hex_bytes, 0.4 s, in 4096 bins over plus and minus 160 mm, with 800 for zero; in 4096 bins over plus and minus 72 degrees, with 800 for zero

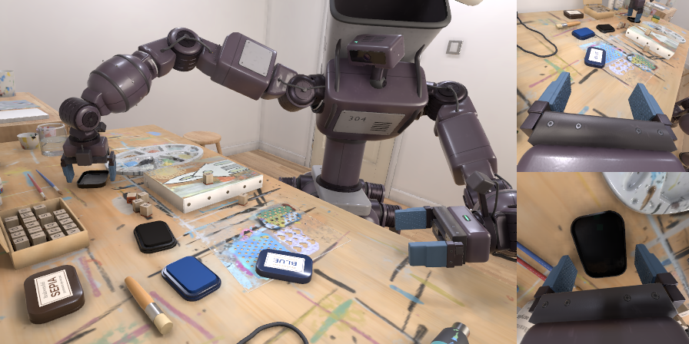R -426 356 816, -5 98 20, 97 0 24, 94. L 273 287 476, -96 23 17, 17 -2 99, 94. Camera 382, 2 37 93, 100 -6 0

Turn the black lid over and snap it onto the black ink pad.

7EC7FD8408008008005D3800800800800800800000
